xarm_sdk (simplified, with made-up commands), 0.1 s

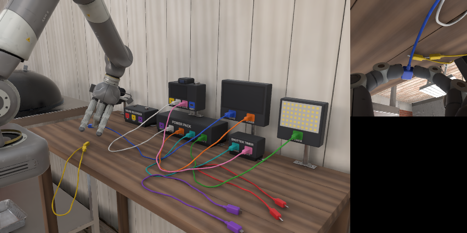R 450 187 70, -31 18 -93, -66 -75 7, 15, tips 0 -21 158, 30 126 155, 0 18 159, -30 121 160. Base. Camera -116 -783 392, 70 67 -25, 69 -72 0
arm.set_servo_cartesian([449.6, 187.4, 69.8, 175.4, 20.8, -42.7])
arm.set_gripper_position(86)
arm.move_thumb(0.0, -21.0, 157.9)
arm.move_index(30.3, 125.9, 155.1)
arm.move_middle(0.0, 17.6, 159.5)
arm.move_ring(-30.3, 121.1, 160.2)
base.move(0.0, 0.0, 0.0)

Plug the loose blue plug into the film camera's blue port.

arm.set_servo_cartesian([447.5, 166.7, 86.7, 175.4, 20.8, -25.2])
arm.set_gripper_position(5)
arm.move_thumb(0.0, -8.9, 150.8)
arm.move_index(30.3, 125.9, 155.9)
arm.move_middle(0.0, -1.3, 149.4)
arm.move_ring(-30.3, 125.3, 156.0)
